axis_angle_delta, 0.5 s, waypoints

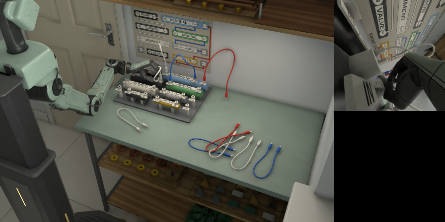R 772 -104 84, 0 -79 -61, 67 -46 59, 0, tips 22 46 129, 25 65 131, 8 52 89, -13 49 79. Base. Camera -678 -902 1249, 67 35 -65, 43 -90 -4

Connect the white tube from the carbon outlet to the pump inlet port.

position: -0.4 2.5 3.5; rotation: 0.59 -0.80 -0.14 0.1; thumb: 0.2 1.3 -0.7; index: 0.2 -1.2 -0.7; middle: 0.0 0.0 -0.8; ring: 0.0 0.0 -0.6
base: 0.0 0.0 0.0
